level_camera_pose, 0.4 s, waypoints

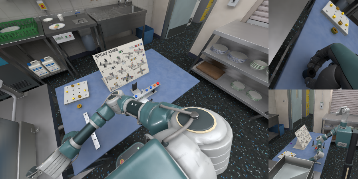R -352 628 58, 0 100 0, -47 0 88, 18, tips 15 30 124, 24 63 125, 6 61 125, -10 40 65, -21 39 59. Base. Head -35 54. Camera 651, 0 81 58, 100 0 0
R412657264500600500453500588018t500500500i500500500m500500500r500500500l500500500 B500500500 E500500

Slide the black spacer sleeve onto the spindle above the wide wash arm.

R413651265500600500453500588002t501512496i499494498m500494497r500500495l502500496
